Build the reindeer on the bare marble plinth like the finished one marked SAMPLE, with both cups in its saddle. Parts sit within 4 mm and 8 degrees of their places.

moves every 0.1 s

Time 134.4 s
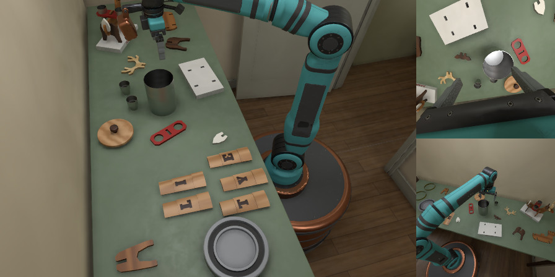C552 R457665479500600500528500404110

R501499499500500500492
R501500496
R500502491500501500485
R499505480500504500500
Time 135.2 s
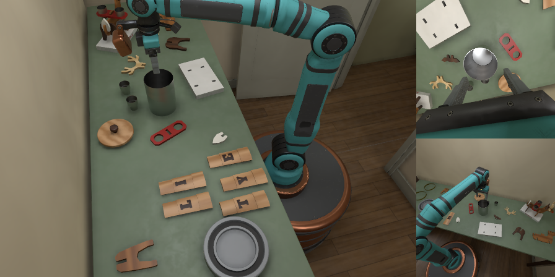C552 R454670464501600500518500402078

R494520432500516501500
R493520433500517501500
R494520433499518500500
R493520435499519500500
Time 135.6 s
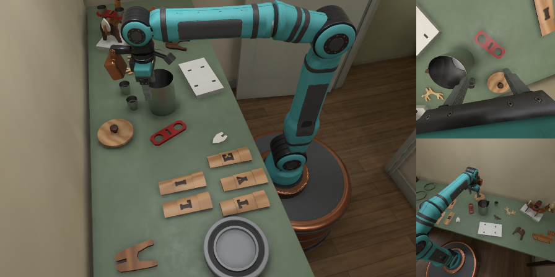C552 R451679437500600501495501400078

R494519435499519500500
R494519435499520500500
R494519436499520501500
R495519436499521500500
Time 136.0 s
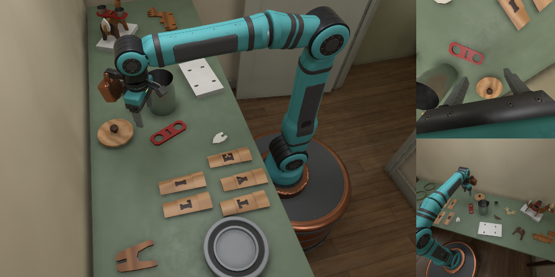C552 R448686414500600501471501404078

R494518436499521500500
R495518436500521500500
R495518436500521500500
R495518435499521501500
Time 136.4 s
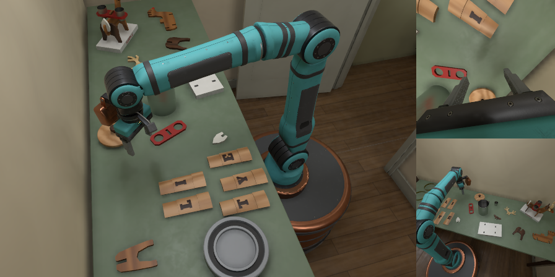C552 R446693392500600501447501415078

R495517435499521500500
R495517434499521500500
R496517434499521500500
R496517433499521500500
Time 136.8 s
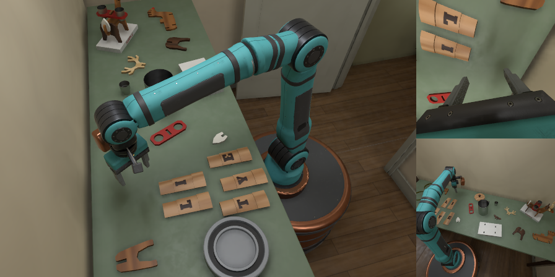C552 R444699368500600501427501432078

R497516432500521500500
R496517431500520500500
R497516429499519500500
R497515429499518500500
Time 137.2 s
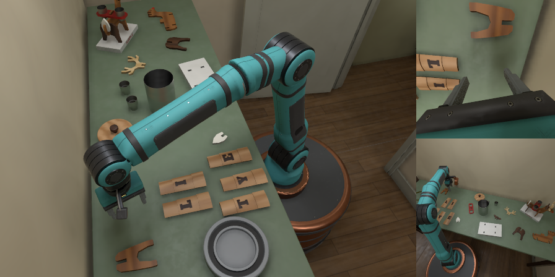C552 R443705346500600501414501449078

R499514429499517500500
R500512435499514500500
R501510444499511500500
R501507460499508500500
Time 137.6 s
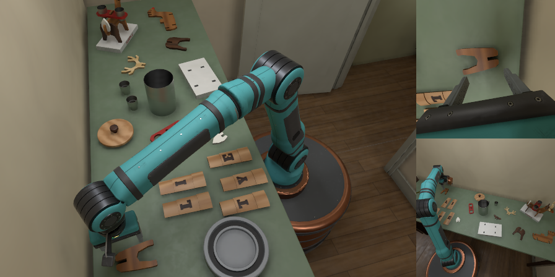C552 R442710320500600501406501467078

R501505476499506500500
R501503489
hold
hold
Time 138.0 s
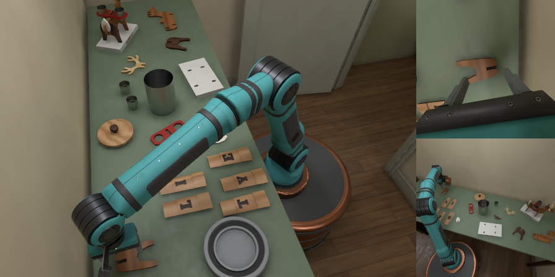C552 R442712316500600500404500471078

R500499501500500500500
hold
hold
R501504502
R501514503500501500500
